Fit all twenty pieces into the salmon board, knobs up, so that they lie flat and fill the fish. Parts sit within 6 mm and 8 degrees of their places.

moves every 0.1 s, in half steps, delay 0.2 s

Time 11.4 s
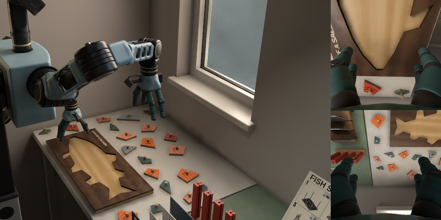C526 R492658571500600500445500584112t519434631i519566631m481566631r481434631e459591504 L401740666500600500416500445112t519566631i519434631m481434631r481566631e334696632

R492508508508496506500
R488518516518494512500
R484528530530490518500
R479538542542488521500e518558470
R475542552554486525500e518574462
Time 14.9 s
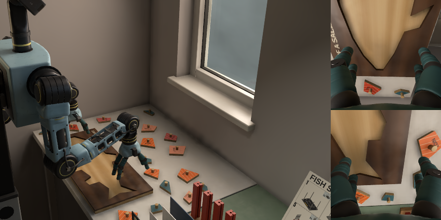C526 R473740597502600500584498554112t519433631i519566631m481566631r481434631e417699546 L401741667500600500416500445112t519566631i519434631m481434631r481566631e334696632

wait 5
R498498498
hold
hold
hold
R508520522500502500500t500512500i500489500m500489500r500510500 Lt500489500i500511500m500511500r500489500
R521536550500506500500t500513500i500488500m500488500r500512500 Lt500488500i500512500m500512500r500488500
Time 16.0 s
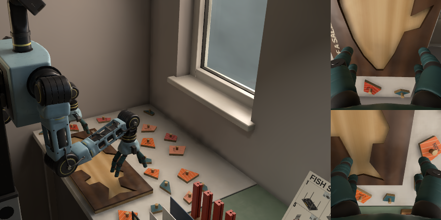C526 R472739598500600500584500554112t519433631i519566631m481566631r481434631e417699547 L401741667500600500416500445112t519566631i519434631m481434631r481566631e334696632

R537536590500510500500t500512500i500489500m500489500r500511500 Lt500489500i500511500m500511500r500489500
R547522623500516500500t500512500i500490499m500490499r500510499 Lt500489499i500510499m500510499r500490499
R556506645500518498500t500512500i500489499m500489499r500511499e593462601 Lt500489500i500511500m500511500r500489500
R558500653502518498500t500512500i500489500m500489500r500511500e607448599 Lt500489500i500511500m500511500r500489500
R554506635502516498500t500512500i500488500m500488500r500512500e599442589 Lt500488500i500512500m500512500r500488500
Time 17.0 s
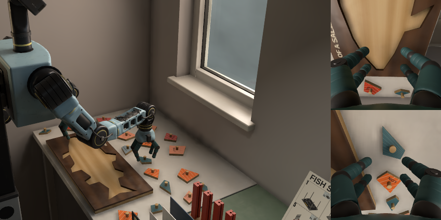C526 R487747636500600499592501540046t519471631i519533631m481533631r481467631e442686575 L401741667500600500416500445048t519530631i519466631m481466631r481534631e334696631

Rt500505500i500493500m500493500r500510500 Lt500495500i500511500m500511500r500489500
Rt500503500i500495500m500495500r500505500 Lt500497500i500506500m500506500r500494500
Rt500503499i500497499m500497499r500503499 Lt500497499i500503499m500503499r500497499
R498498498500500500500t500509497i500486496m500486496r500513496 Lt500492498i500509497m500509497r500490497
Rt500503499i500495499m500495499r500505499 Lt500499500i500502500m500502500r500498500
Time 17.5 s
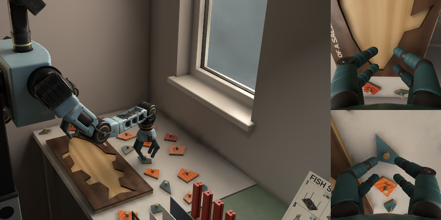C526 R488748638500600500592500539026t519480631i519522631m481522631r481479631e443684577 L401741667500600500416500445025t519520631i519479631m481479631r481521631e334696632

Rt500507498i500489496m500489496r500512496
Rt500496502i500505502m500505502r500495502 Lt500504501r500503501
hold
Li500499500m500499500
hold
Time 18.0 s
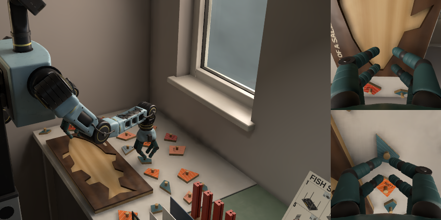C526 R488748638500600500592500539018t519483631i519516630m481516630r481484630e443684577 L401741667500600500416500445022t519519631i519481631m481481631r481519631e334696632

hold
hold
hold
L500498496
hold
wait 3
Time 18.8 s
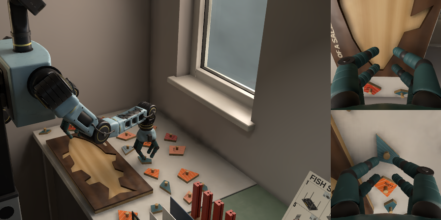C526 R488748638500600500592500539023t519481631i519520631m481520631r481481631e443684577 L401740666500600500416500445023t519520631i519480631m481480631r481519631e334696631

R502516498
R502530498
R502538498
R502534498t500505500i500495500m500495500r500505500
R500524498
Rt500505500i500495500m500495500r500505500
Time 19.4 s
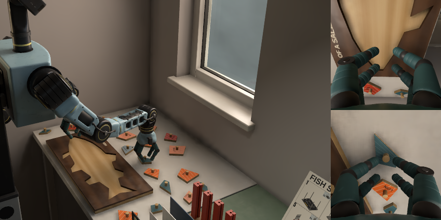C526 R489753638500600500592500539022t519481631i519519631m481519631r481481631e444683578 L401740667500600500416500445023t519520631i519480631m481480631r481519631e334696631

Rt500505500i500495500m500495500r500505500
Rt500505500i500495500m500495500r500505500
Rt500505500i500495500m500495500r500505500
Rt500500499i500500499m500495500r500505500
Ri500500499m500495500r500505500
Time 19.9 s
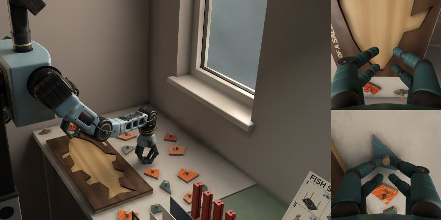C526 R489755638500600500592500539009t519488632i519513632m481511631r481489631e444683578 L401740666500600500416500445023t519520631i519480631m481480631r481519631e334696631

Rm500495500r500505500
Rt500502499i500497499m500498499r500502499
Rt500506499i500492498m500495497r500505497
Rt500505499i500493498
R498494498m500496498
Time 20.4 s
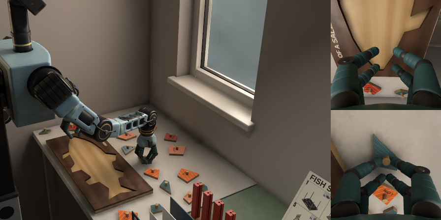C526 R489755638500600500592500539009t519488631i519513631m481507631r481493631e444683578 L401740667500600500416500445023t519520631i519480631m481480631r481519631e334696631

R498472498
R498448494500498500500i500493497m500496498
R496436486500490500500
R492436474500478500500t500505498i500491497m500494498r500506498
R485450458500462500500t500506498i500491497m500493497r500507497
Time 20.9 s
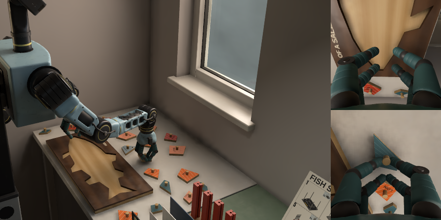C526 R488749638500600500591500540008t519489631i519513631m481506630r481494630e443684577 L401740667500600500416500445023t519520631i519480631m481480631r481519631e334696631

R479466442500446500500t500507497i500489496m500492496r500508496
R473480426498432500500t500508497i500488495m500491495r500509495
R469492416498420500500i500487495m500490495r500510495
R465496410498414500500
R461500408498410502500
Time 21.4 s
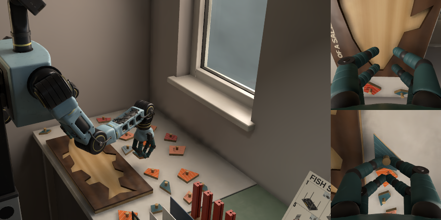C526 R485742627501600501572499570007t519489631i519512631m481506630r481494630e439692565 L401740667500600500416500445023t519520631i519480631m481480631r481519631e334696631

R461500408498408502500
R459500410498408502500
R457500411498408502500
R455500411498408502500
R453500411498408502500
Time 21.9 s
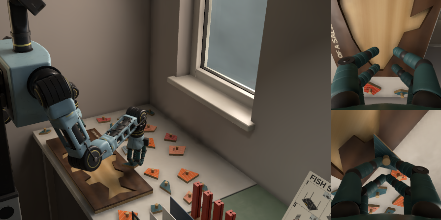C526 R478742610501600501519499598007t519489631i519512631m481506630r481494630e438697544 L401740666500600500416500445023t519520631i519480631m481480631r481519631e334696631

R451500411498408502500
R449500411498408502500
R447500411498410502500
R451500419498418502500
R455500429498428502500
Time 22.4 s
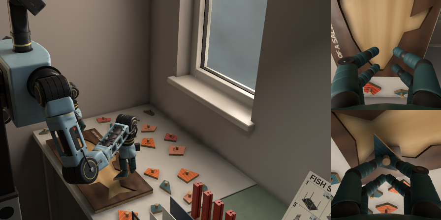C526 R469742592501600500459500591007t519489631i519512631m481506630r481494630e438694522 L401740666500600500416500445023t519520631i519480631m481480631r481519631e334696632

R465502442498442502500
R473506456500456500500
R482520472500472500500
R488534482500484500500
R494532492
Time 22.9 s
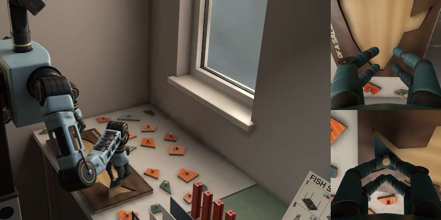C526 R462743581501600500428500569007t519489631i519512631m481506630r481494630e440687508 L401740666500600500416500445023t519520631i519480631m481480631r481519631e334696632

hold
hold
hold
hold
R496498502500496500500
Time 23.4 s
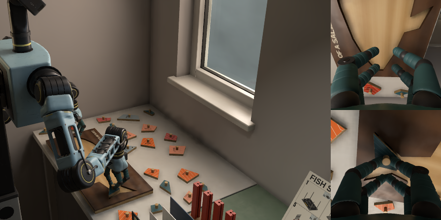C526 R462747580500600500426500567007t519489631i519512631m481506630r481494630e439687507 L401740666500600500416500445023t519520631i519480631m481480631r481519631e334696632

R496498504500494500500
R496502504
R496508502
R498516500
R498522500
R498520498
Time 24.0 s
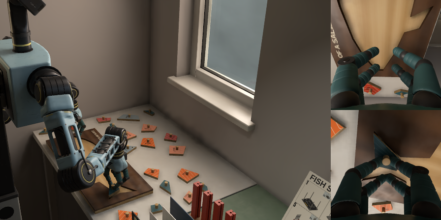C526 R461748581500600500424500565007t519489631i519512631m481506630r481494630e439687508 L401740666500600500416500445023t519520631i519480631m481480631r481519631e334696632

R496514496
R496508494
hold
hold
hold
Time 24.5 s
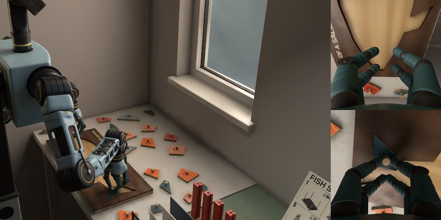C526 R461751580500600500424500565007t519489631i519512631m481506630r481494630e439687508 L401740666500600500416500445023t519520631i519480631m481480631r481519631e334696632

Rt500504499i500493498m500495498r500505498
Rt501500500i500501500m500499500r500499500
Rt500498500i500502500m500502500r500498500
Rt500496500i500504500m500504500r500496500
Rt500492500i500508500m500511500r500490500
Rt500491500i500509500m500511501r500490501
Rt500491500i500509500r500491501
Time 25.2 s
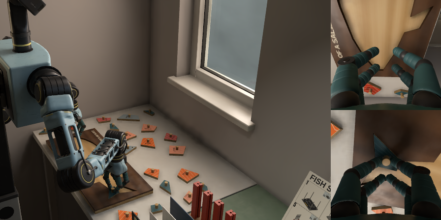C526 R461751580500600500424500565014t519485631i519515631m481510630r481490630e439687508 L401740666500600500416500445023t519520631i519480631m481480631r481519631e334696632

Rt499494500i500507500m500505501
R500486500t499500500i500505500
R500460502t500503500i500504500
R510450504500506500500i500499500m500501500r500499500e504500502
R526458508500514500500i500496500
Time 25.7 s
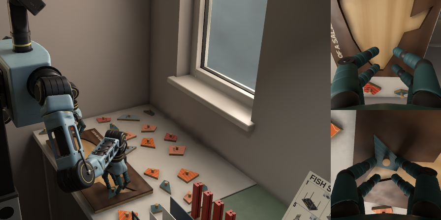C526 R461749580500600500424500565030t518478631i519525631m481519631r481481631e439687507 L401740666500600500416500445023t519520631i519480631m481480631r481519631e334696632

R550476513500528500500i500495500
R578490519500542500500
R606496525500558500500
R628498530500570500500
R642498532500578500500
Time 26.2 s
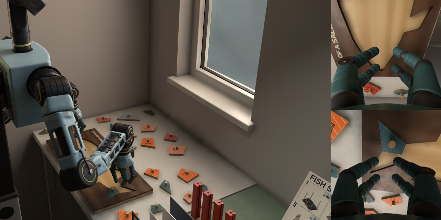C526 R472744583500600500438500578024t519480631i519521631m481519631r481481631e441689513 L401740666500600500416500445023t519520631i519480631m481480631r481519631e334696632

R648498534500582498500
R644498534500582498500
R634496530500578498500
R618502527500568498500
R596510523500556496500
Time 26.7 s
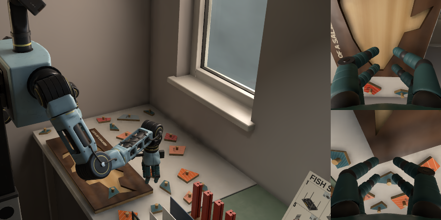C526 R500744590499600500487500599024t519480631i519520631m481519631r481481631e451690531 L401740666500600500416500445023t519520631i519480631m481480631r481519631e334696631

R572518517500542496500
R548518511500530496500
R530514506500518496500
hold
hold
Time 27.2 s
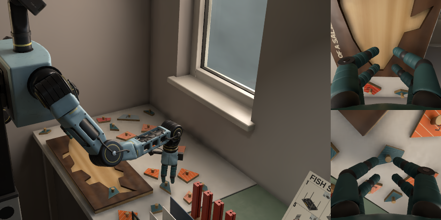C526 R515747593499600500516500599024t519480631i519520631m481519631r481481631e458687543 L401740666500600500416500445023t519520631i519480631m481480631r481519631e334696631

hold
hold
R500518500
R502534502
R500542502
R500536500t500505500i500496500m500495500r500505500
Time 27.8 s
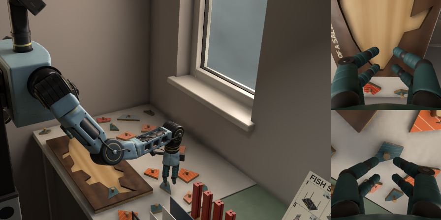C526 R516749593500600500517500598024t519480631i519520631m481519631r481481631e458687544 L401740666500600500416500445023t519520631i519480631m481480631r481519631e334696631

R498522500
R498510500502500500500t500505500i500496500m500495500r500505500
Rt500505500i500496500m500495500r500505500
Rt500505500i500496500m500495500r500505500
Rt500505500i500496500m500495500r500505500
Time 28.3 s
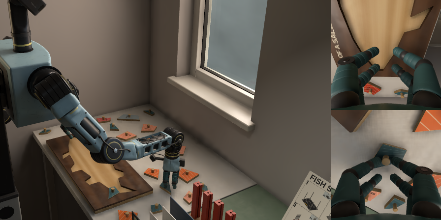C526 R516755594500600500517500598015t519485631i519517631m481515631r481485631e458687545 L401740666500600500416500445023t519520631i519480631m481480631r481519631e334696631

Rt500503500i500499500m500495500r500505500
Rt500499500i500501500m500495500r500505500
Rm500495500r500505500
Rt500502499i500498499m500499499r500501499
Rt500506498i500492497m500495497r500505497
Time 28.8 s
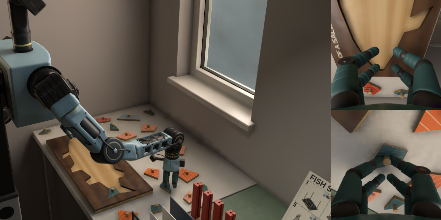C526 R516755594500600500517500598011t519488631i519516631m481508631r481492631e458687545 L401740666500600500416500445023t519520631i519480631m481480631r481519631e334696631

Rt500509497i500488496m500490495r500509495
R498494500t500509496i500486495m500488494r500511494
R498472500
R494448498500498500500
R482436496500490500500t500508497
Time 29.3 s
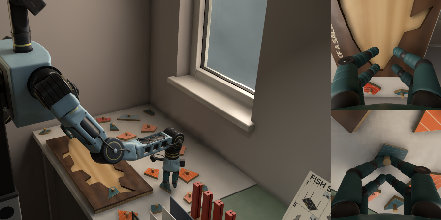C526 R516755594500600500517500598007t519490631i519514631m481506630r481494630e458687545 L401740666500600500416500445023t519520631i519480631m481480631r481519631e334696631

R466438492500478500500
R442452489500462500500
R420466487498448500500
R396480483498434502500e457518435
R378490481498422502500
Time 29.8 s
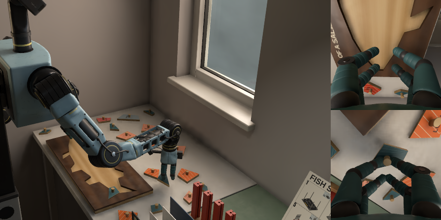C526 R511744593501600501505499600007t519491631i519514631m481506630r481494630e455689537 L401740666500600500416500445023t519520631i519480631m481480631r481519631e334696631

R366496480500414502500
R362500476500412502500
R370500478500420502500
R384502479498430504500
R408502485498444504500
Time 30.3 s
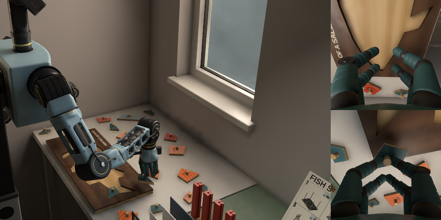C526 R487742589501600501454500589007t519491631i519514631m481506630r481494630e446690522 L401740666500600500416500445023t519520631i519480631m481480631r481519631e334696631

R430508489498456502500
R454522493500472502500
R472534494500484502500
R486530496500492502500
hold
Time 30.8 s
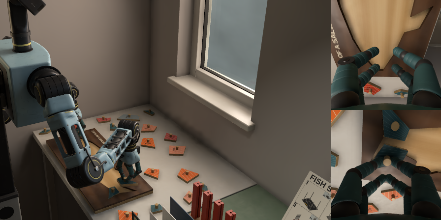C526 R472744586501600500428500569007t519491631i519514631m481506630r481494630e444689515 L401740666500600500416500445023t519520631i519480631m481480631r481519631e334696632

hold
hold
hold
R500500498500498500500
R502500496500496500500
R504502498
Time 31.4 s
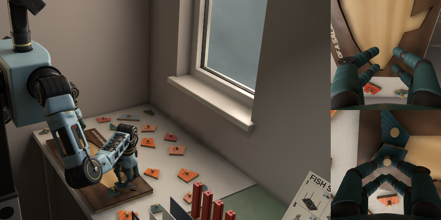C526 R471747586500600500426500567007t519491631i519514631m481506630r481494630e443689515 L401740666500600500416500445023t519520631i519480631m481480631r481519631e334696632

R502508498
R500516500
R498520500
R498520498
R498514498
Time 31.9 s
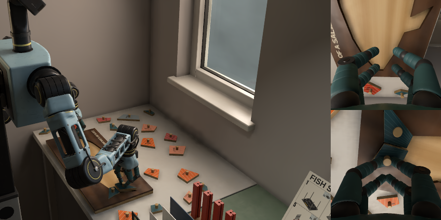C526 R472749586500600500425500566007t519491631i519514631m481506630r481494630e443689515 L401740666500600500416500445023t519520631i519480631m481480631r481519631e334696632

hold
R498504500
hold
hold
hold
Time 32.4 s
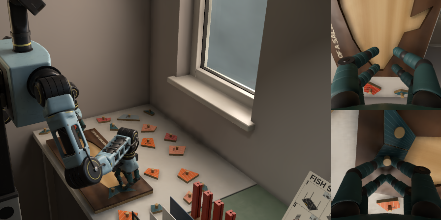C526 R472751586500600500425500566008t519490631i519514631m481506630r481494630e443689515 L401740666500600500416500445023t519520631i519480631m481480631r481519631e334696632

Rt500504499i500493498m500495498r500505498
Rt500501500i500501500m500501500r500501500
Rt500498500i500502500m500502500r500498500
Rt500496500i500504500m500504500r500496500
Rt500491500i500508500m500510500r500490500
Rt500490500i500510500m500511501r500490501
Rt500490500i500510500r500491501
Rt500492500i500508500
R498486498i500506500m500503500
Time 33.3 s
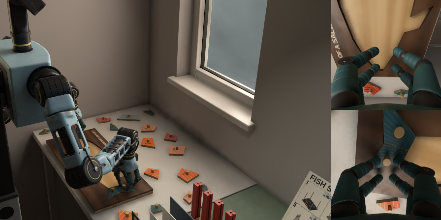C526 R472751586500600500425500566026t519481630i519523631m481517631r481484631e443689515 L401740666500600500416500445023t519520631i519480631m481480631r481519631e334696632

R498460496500502498500t500499501i500499501r500498500
R502450484500508498500t500503501e498494484
R506458466500518498500i500496500
R511476434500534500500t500503500i500495500
R517490400500550500500t500502499i500497499m500497499r500502499
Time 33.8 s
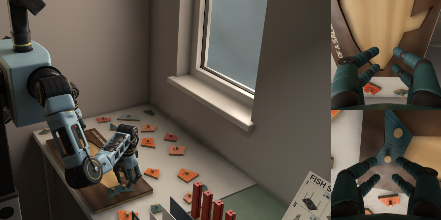C526 R472745584500600500427500569030t519479631i519525631m481520631r481481631e443688513 L401740666500600500416500445023t519520631i519480631m481480631r481519631e334696632

R522496370500564500500t500501500i500496500m500499500r500500501
R526498352500574500500m500501500r500499500e447448407
R524504354500572500500m500501500r500499500e441452419
R520512372498564500500
R515520400498550500500
